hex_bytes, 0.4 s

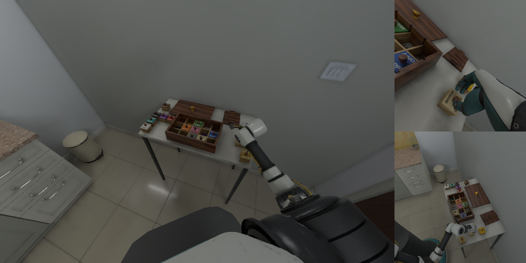R 269 616 528, 1 100 5, 17 -6 98, 23, tips 15 28 125, 24 66 126, 6 66 126, -10 40 66, -21 39 60. Base. Camera 699, 0 74 68, 100 0 0

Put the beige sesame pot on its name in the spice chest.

7AC7F38218067E2994C39800800800800800800800800800800800800800800800800800800
